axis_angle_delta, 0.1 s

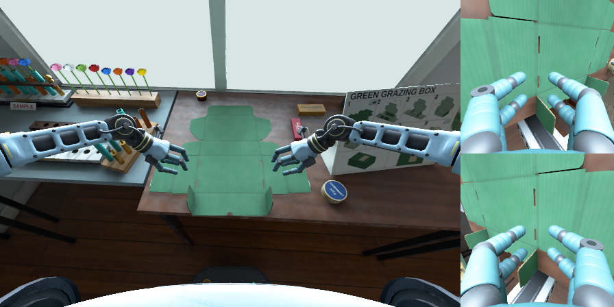R 467 -172 73, -1 55 -84, -1 -84 -55, 30, tips 19 -23 131, 19 23 131, -19 23 131, -19 -23 131. L 469 174 75, -1 -55 -84, 0 -84 55, 30, tips 19 23 131, 19 -23 131, -19 -23 131, -19 23 131. Base. Head 0 54. Camera 128 0 617, 59 0 -81, 0 -100 0

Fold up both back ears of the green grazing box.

right position: 6.2 -1.0 -0.7; rotation: -1.00 -0.10 0.00 4.5; gripper: 3.0; thumb: 0.0 0.0 -0.1; index: 0.0 0.1 0.0; ring: 0.0 0.0 0.0
left position: 6.2 1.0 -0.7; rotation: 1.00 -0.10 0.00 4.5; thumb: 0.0 0.0 0.0; index: 0.0 0.0 0.0; middle: 0.0 0.0 0.0; ring: 0.0 0.0 0.1
base: 0.0 0.0 0.0
